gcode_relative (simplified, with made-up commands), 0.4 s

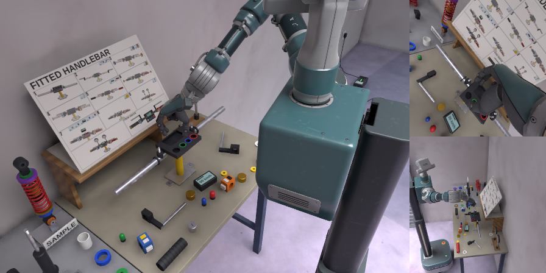R 467 -127 272, -3 1 -100, 98 20 -2, 48, tips 15 15 124, 24 79 125, 6 79 125, -10 40 66, -22 39 60. Base. Camera -35 569 924, 39 -68 -62, -88 -47 -3

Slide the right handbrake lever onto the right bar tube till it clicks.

G91 G1 X-53.7 Y-85.4 Z-1.6 A1.0 B3.6 C-5.1 S48.5
